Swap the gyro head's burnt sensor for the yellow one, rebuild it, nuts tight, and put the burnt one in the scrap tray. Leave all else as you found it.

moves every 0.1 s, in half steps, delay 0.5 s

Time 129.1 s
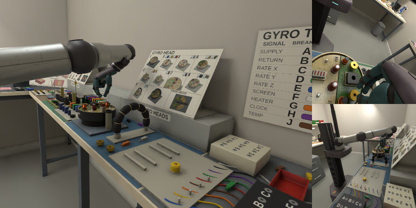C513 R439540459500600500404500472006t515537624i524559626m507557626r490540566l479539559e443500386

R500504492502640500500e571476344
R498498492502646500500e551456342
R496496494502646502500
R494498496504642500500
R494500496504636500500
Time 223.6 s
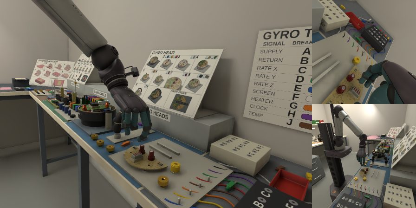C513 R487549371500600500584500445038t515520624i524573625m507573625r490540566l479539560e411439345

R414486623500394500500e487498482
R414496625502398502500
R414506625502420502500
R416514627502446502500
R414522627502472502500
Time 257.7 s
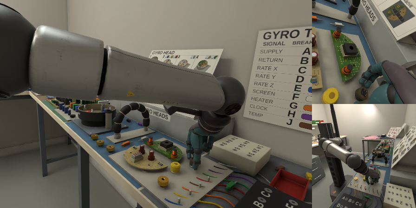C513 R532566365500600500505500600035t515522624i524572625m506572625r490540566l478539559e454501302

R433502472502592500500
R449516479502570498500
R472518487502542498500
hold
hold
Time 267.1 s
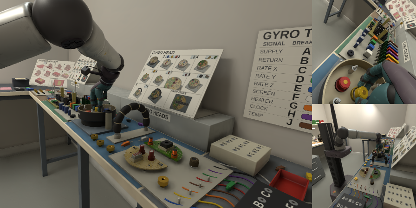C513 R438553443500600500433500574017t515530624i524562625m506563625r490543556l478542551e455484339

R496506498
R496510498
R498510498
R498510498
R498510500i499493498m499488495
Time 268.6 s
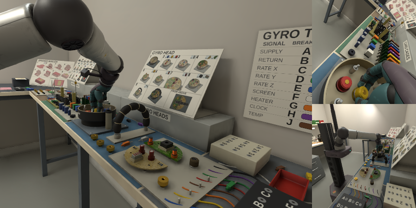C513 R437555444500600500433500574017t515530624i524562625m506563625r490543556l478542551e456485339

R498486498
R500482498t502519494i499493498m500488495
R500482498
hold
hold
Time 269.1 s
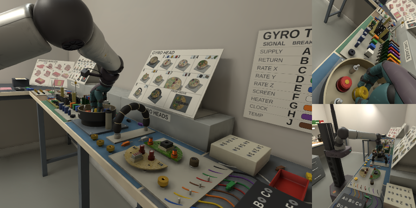C513 R437555444500600500432500574017t515530624i524561625m505563625r490543556l478542551e456485339

hold
hold
R498502498
R498506496
R498510496
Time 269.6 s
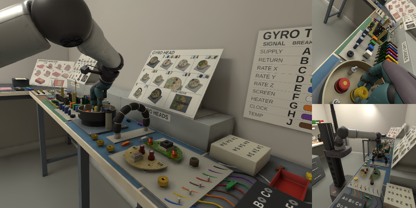C513 R437552444500600500433500574017t515530624i524562625m505563625r490543556l478542551e455483339

R500510496
R500510498
R500510498
R498510500
R498510498
Rt501520494i498492498
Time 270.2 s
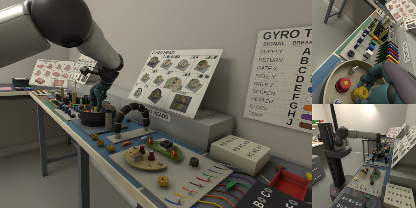C513 R437553443500600500432500574017t515530624i524562625m505563625r490543556l478542551e455484339

R498508498t501523493i498491497m500486494
Rt502525491i498489496m500485493
Rt502527490
hold
hold
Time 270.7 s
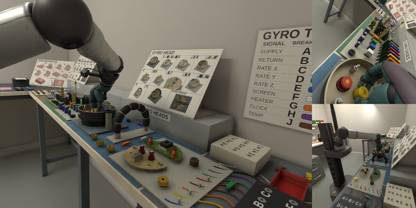C513 R437555443500600500433500574017t515530624i524562625m505563625r490543556l478542551e456484339

R500502498
R500496498
R498490498
R498486498e502504498
R498482498t501519494i498493498m501488495e500502498
R500482498
hold
Rt501519494
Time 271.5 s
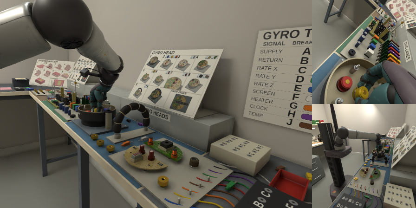C513 R437555443500600500433500574017t515530624i524561625m505562624r490543556l478542551e455484339

hold
hold
R498502500
R498508502
R498512502
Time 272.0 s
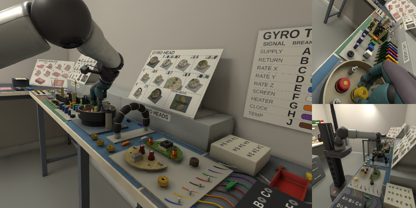C513 R437552443500600500433500574018t515529624i523562625m507563625r490543556l478542551e455484338

R498512500
R498510498
R498510498
R500510498
R500510498
R500508498t502521493m499487494
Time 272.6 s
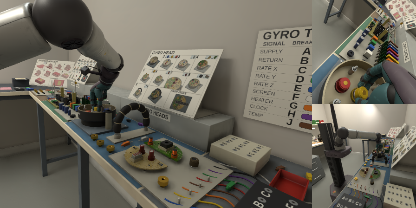C513 R437553444500600500432500574018t515529624i523562625m507563625r490543556l478542551e455484339

R498508498t502523492i499491497m499486493
Rt503526491i498490497m499485493
Rt503527490i498489496m499484492
hold
hold
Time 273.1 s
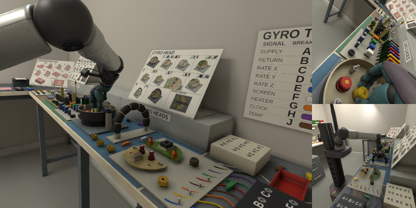C513 R437555444500600500432500574018t515529624i523561625m507563625r490543556l478542551e456485339

R500502496
R500496498
R500490498
R498486498
R498482498t502520494i499493498m500488495
R498482498t502519494
hold
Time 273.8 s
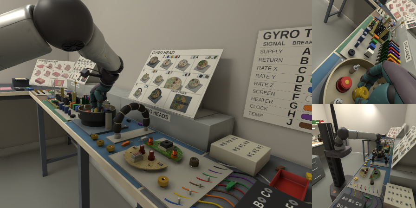C513 R437555444500600500432500574017t515530624i524561625m506563625r490543556l478542551e456485339

R500492498
hold
hold
hold
R498504498
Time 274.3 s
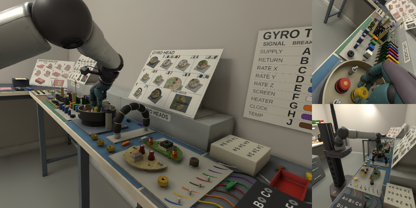C513 R437553444500600500433500574017t515529624i524561625m506562625r490543556l478542551e455484339

R500508498
R500512498
R500512498
R498512498
R498510498
R498510500
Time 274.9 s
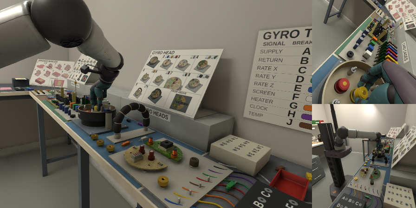C513 R437552443500600500433500574018t515529624i524561625m506562625r490543556l478542551e455484339

R500510500
R500510498t501522493i498492497m500487494
Rt502524492i498490497m499485493
Rt502527490i498489496m499484492
hold
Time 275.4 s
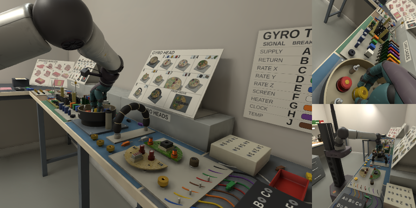C513 R437555443500600500432500574017t515529624i524561625m506562625r490543556l478542551e456485339

hold
R500502498
R498498498
R498492498
R498488498
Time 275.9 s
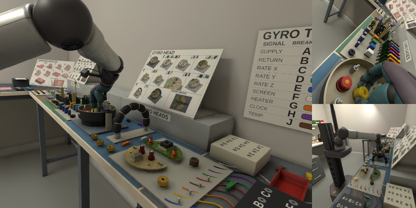C513 R437555443500600500432500574017t515530624i524561625m505562624r490543556l478542551e456485339

R500482498t502524492i498491497m500486493
R500482498t501519494i498493498m500488495
R500486498
hold
hold
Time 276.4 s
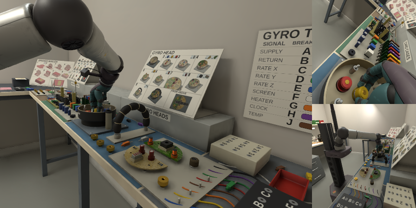C513 R437555443500600500432500574017t515530624i524561625m506562624r490543556l478542551e455485339

hold
R498502498
R498508498
R498512498
R498512500
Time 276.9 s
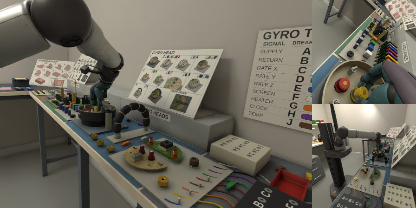C513 R437552443500600500433500574018t515529624i524562625m506562625r490543556l478542551e455483339

R498510500
R498510498
R500510498
R500510498
Rt501520493m500487494
Rt501523493i498491497m500486494
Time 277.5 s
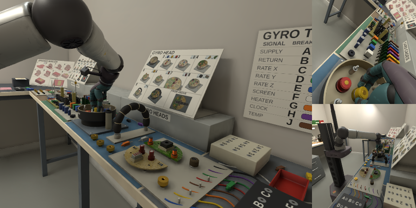C513 R437554443500600500432500574018t515529624i524562625m506562625r490543556l478542551e455484339

Rt502526491i498489496m500485493
Rt502527490m499484492
hold
hold
R500502496
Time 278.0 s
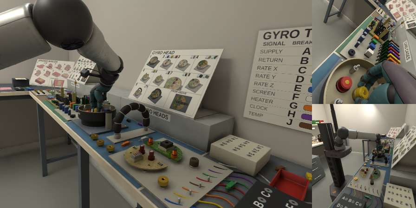C513 R437555444500600500433500574017t515529624i524562625m506563625r490543556l478542551e456485339

R500496498
R500490498
R500486498
R498482498t501524492i498491497m500486493
R498482498t501519494i499493498m500488495e502502498
Re502502500
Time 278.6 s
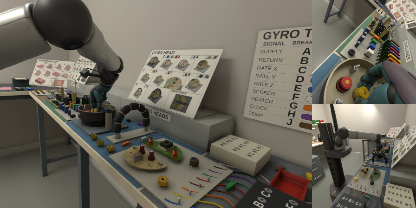C513 R437555444500600500433500574017t515530624i523561625m505562624r490543556l478542551e455485339

R500492498
hold
hold
hold
R498504500502500498500
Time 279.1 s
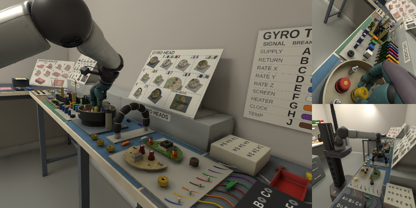C513 R437553443500600500432500574017t515529624i523561625m505562624r490543556l478542551e455484339

R498508500506500498500
R498512500510500496500
R498510502510500496500
R496506500508500496500
hold
hold
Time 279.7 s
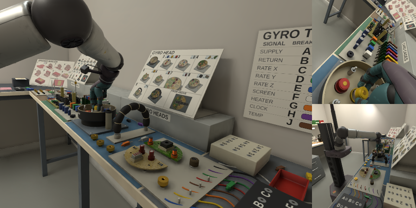C513 R437552443500600500433500574017t515529624i524561625m505562624r490543556l478542551e455484339

hold
R500502500
R500506500
R500510500
R500510498
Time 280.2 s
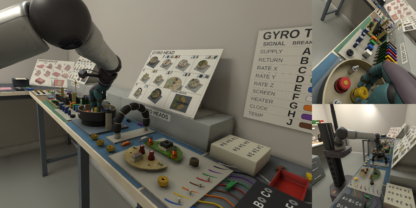C513 R437554444503600506433498574017t515529624i524561625m505562624r490543556l478542551e456485337

R500508498
R500510498t500522493i498492497m500487494
Rt500519494i498493498m500488495
Rt500521493i498492497
Rt501524492i499491497m500487494
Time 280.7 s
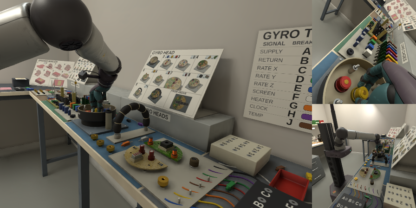C513 R437555444503600506433497574017t515529624i524561625m505562624r490543556l478542551e456485337

Rt501526490i499490496m500486493
Rt501528490i498489496m500485493
Rt501521493i498492497m500488495
Rt500507498i499497499m500496498
Rt500499500i500501500m500501500
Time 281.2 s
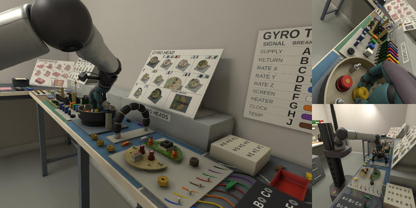C513 R437556444503600506433497574017t515529624i523561625m505562624r490543556l478542551e456486337

Rt500497500i500503500m500503500
Rt500496500i500506500m500505500
Rt500493500i500510501m500510501r500500503l500499504
Ri500509501m501511502r500499504l500499503
Rt500498500i500504501m501507502r500498507l501498505
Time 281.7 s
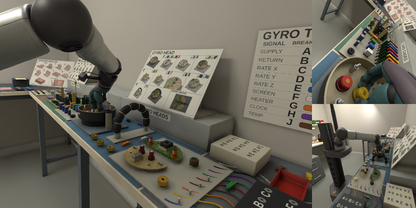C513 R437556444503600506433497574018t515528624i523561624m506562624r490543556l478542551e456486337

Rm501501500r500499504l500500503
Rm500498500r500501503l500501503
Rr500500502l500500502
Rr500500502l501500502
hold
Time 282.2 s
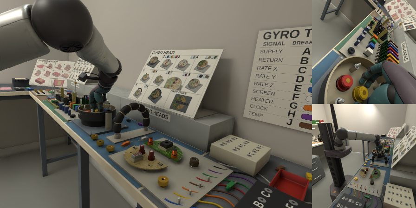C513 R437557444503600506433497574037t515521625i523572625m506573625r490542559l478540554e456486337

Rr500499501l501500501
R500494500r500499501l500499501
R500464500
R502430498500504500500t500499500i500502500m500501500r500500501l500499501
R516406486500520502500
R535402469498544502500
R564420446498578504500m500501500e442404420
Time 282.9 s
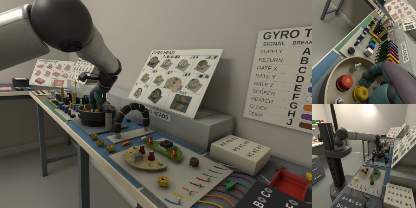C513 R437557444503600506433498574035t515521624i523571626m506572625r490541565l479540559e456486337

R588438429498606506500
R606454417498622508500
R610460415498628506500
R610470415496630506500
R608480415498632502500
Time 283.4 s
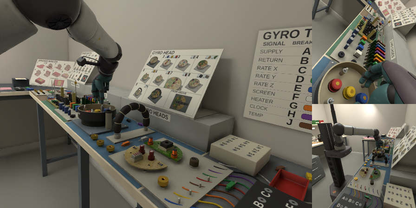C513 R441541441503600505445497584037t515521624i523573626m506573625r490541566l478539560e452477332

R608488415498630500500
R606490417500628498500e387440597
R606494417500626498500e431472592
R606504417500626498500e474494585
R608526415498628498500e517514586
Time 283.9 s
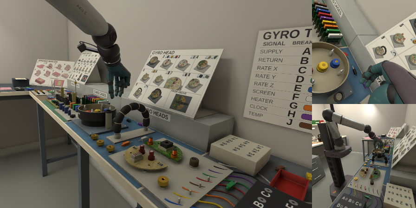C513 R464532424500600501534499594038t515521624i523573626m506574626r490541566l478539560e427449321

R610552415496630498500e555536588
R611574413496630498500e585558592
R610584415496630498500e603578589
R592584425496610498500
R568580444496586498500
